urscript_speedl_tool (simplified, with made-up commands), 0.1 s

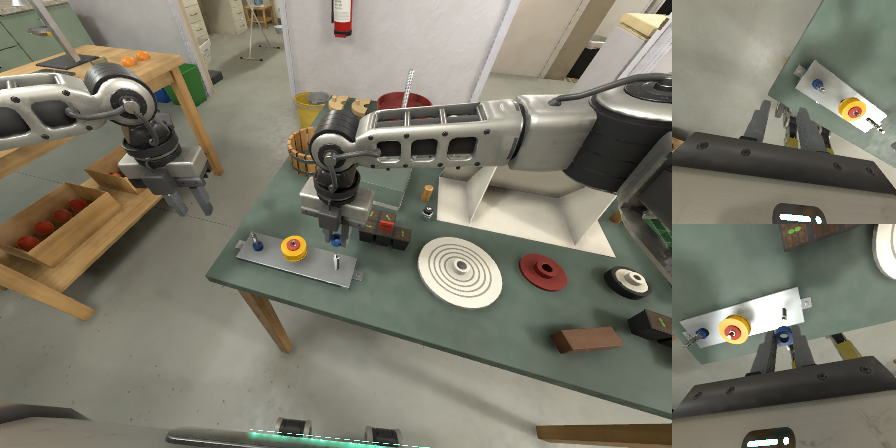R 2 386 285, 0 100 0, 95 0 -32, 22. L -271 345 325, 0 100 0, 100 0 5, 38. Base. Camera 516, 0 77 64, 100 0 0

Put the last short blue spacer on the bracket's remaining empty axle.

right: speedl(in_tool([0.009, -0.004, 0.121, 0.00, 0.00, 0.00]), a=5)
right: rq_move(255)
left: speedl(in_tool([0.000, 0.000, 0.000, 0.00, 0.00, 0.00]), a=5)
left: rq_move(168)
set_base([0.000, 0.000, 0.00])
